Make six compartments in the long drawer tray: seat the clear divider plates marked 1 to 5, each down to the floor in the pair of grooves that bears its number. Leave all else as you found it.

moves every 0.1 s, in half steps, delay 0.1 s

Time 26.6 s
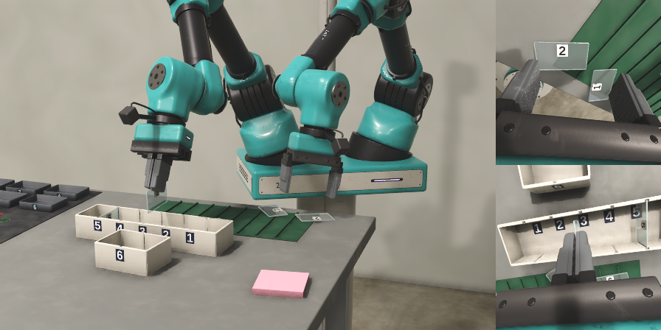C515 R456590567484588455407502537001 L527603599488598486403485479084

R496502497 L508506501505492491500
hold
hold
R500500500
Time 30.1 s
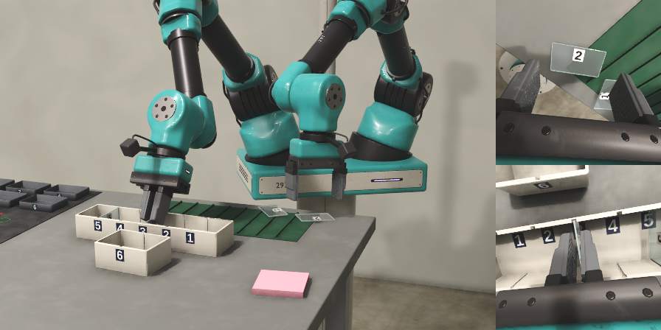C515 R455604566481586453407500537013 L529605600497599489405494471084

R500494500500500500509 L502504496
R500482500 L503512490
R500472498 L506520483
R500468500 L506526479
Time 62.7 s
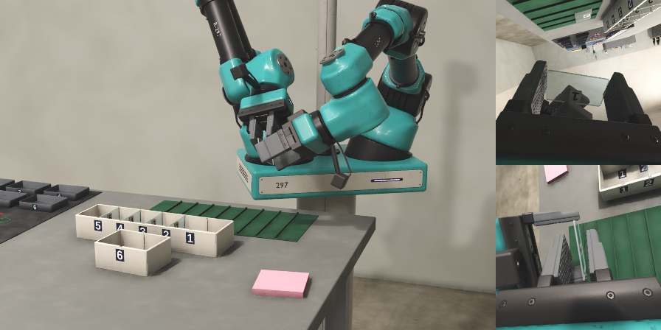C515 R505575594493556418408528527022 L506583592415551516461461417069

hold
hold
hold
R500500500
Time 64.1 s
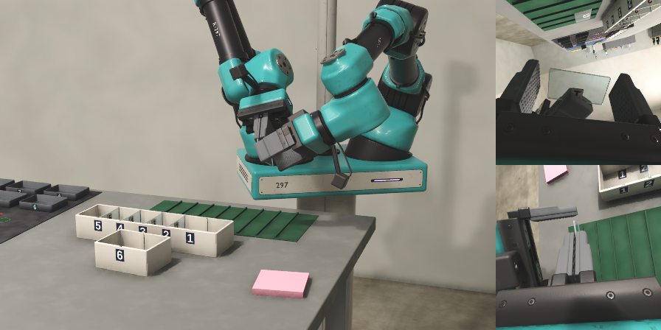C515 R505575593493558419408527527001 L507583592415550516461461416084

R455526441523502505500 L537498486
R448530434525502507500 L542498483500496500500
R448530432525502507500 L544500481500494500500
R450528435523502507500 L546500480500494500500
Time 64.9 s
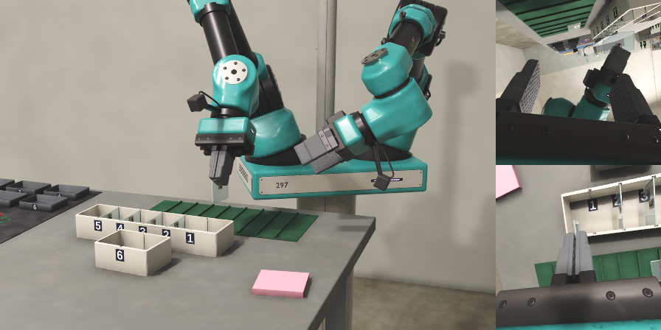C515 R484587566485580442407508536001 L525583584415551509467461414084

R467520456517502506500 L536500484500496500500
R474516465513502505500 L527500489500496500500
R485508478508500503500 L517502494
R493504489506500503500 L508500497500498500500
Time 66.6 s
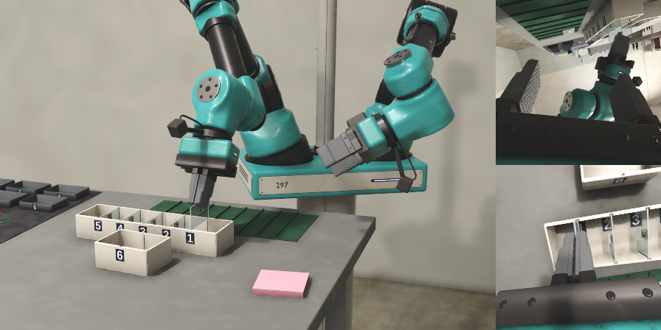C515 R477594557481586453407500538001 L532583580414551506471461412084

R500512500
R500512500
R500510500
R500510500
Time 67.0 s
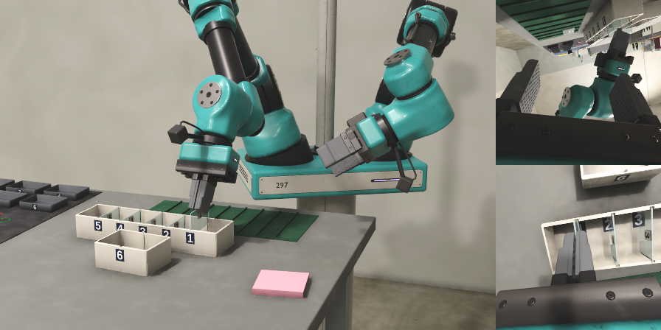C515 R477597557481586453407500538001 L532583580414551506471461412084

R500512500
R500512500
R500512500
R500512500
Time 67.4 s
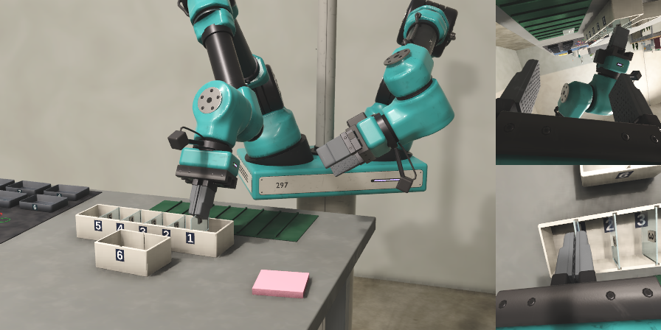C515 R477599557481586453407500538001 L532583580414551506471461412084

R500512500
R500510500
R500510498498500500500
R500512500
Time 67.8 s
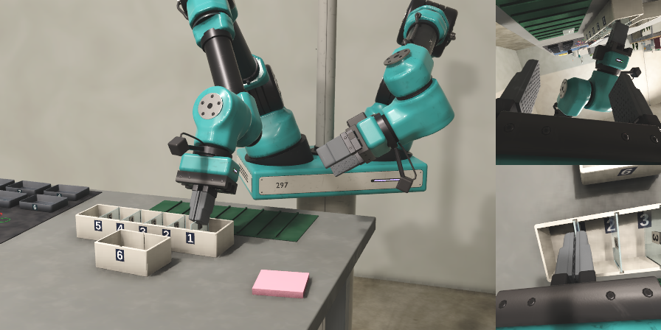C515 R477601557481586453407500538001 L532583580414551506471461412084

R500512500
R500510500
R500508500
hold
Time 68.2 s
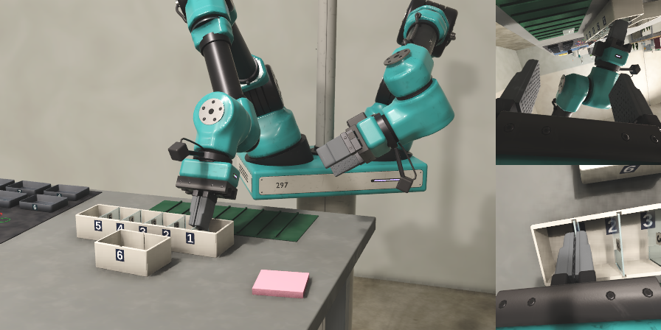C515 R477604557481586453407500538001 L532583580414551506471461412084

hold
R500500500
hold
hold
hold
R500500500500500500512
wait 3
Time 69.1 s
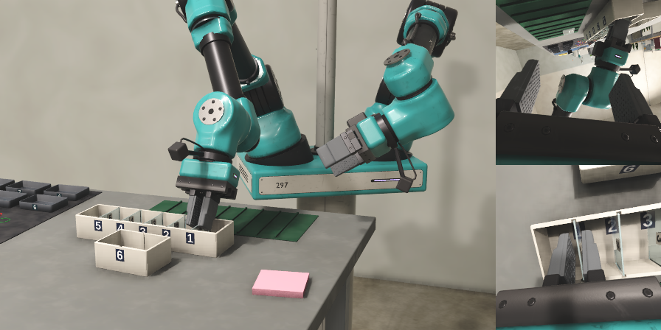C515 R477604557481586453407500538013 L532583580414551506471461412084

R500498500500500500509
R500490500
R500478502
R497462508
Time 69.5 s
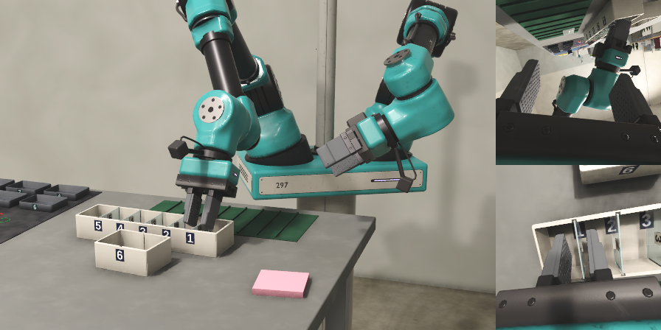C515 R477602557481586453407500538022 L532583580414551506471461412084

R492450519500500500538
R488440536
R484438548
R482446552
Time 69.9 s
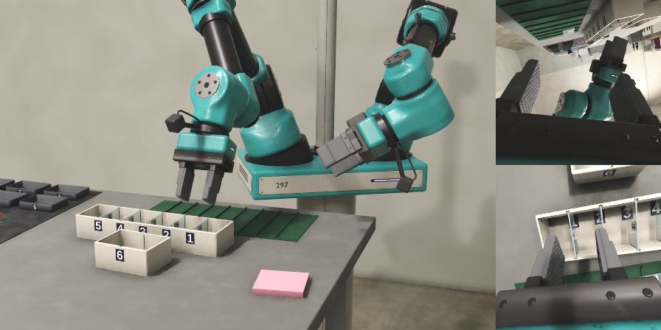C515 R474589564481586452407500538048 L532583580414551506471461412084

R482454551
R486468538
R491480525
hold
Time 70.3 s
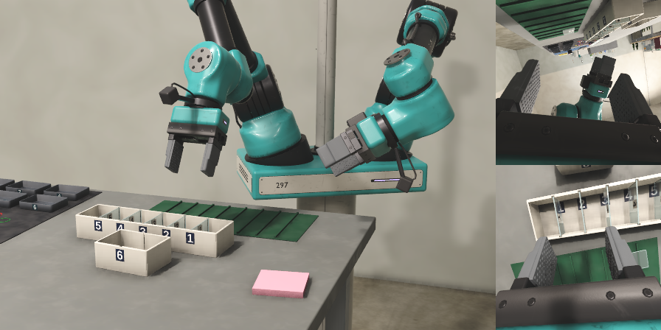C515 R472582572481586452407500538060 L532583580414551506471461412084

hold
R500500500
hold
hold
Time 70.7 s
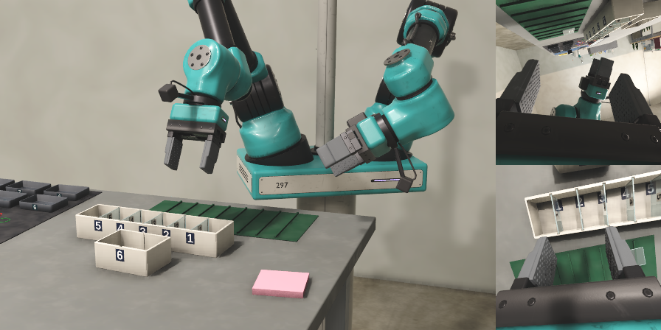C515 R471582573481586453407500538060 L532583580414551506471461412084

hold
hold
hold
hold
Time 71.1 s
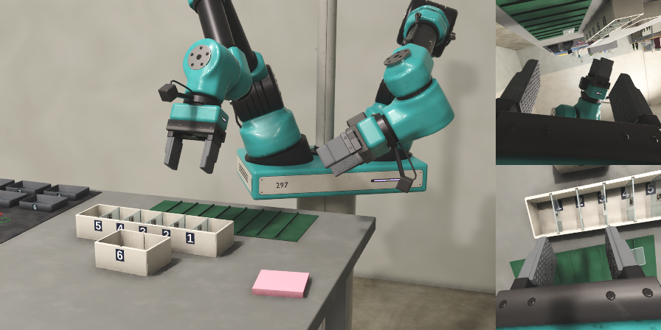C515 R471582573481586453407500538060 L532583580414551506471461412084

hold
hold
hold
hold
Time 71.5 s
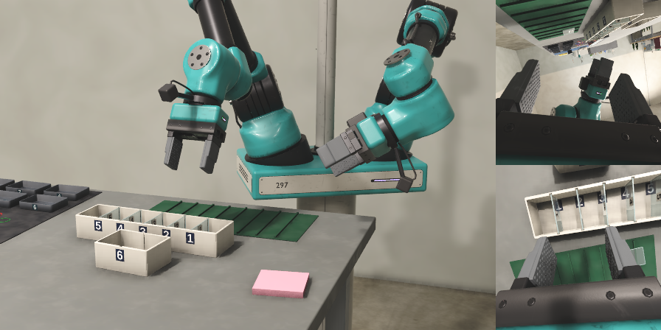C515 R471582573481586453407500538060 L532583580414551506471461412084

done
